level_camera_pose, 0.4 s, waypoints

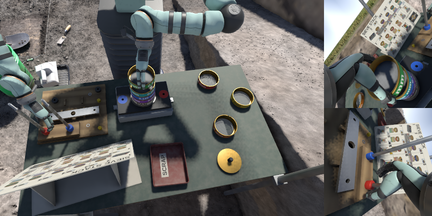R -456 791 325, -20 93 -29, 82 0 -57, 55, tips 13 6 104, 17 74 105, 4 73 105. L -52 637 470, 0 100 0, -1 0 100, 81, tips 13 19 99, 18 -94 101, 3 -94 103. Base. Camera 1587, 4 89 46, 100 -4 0
R386698331480593471582500443055t500500500i500500500m500500500 L487659368500600500499500600081t500500500i500500500m500500500 B500500500

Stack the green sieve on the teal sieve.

Rm500499500 L488663367500600500500500600081t498493502i499514504m500506501
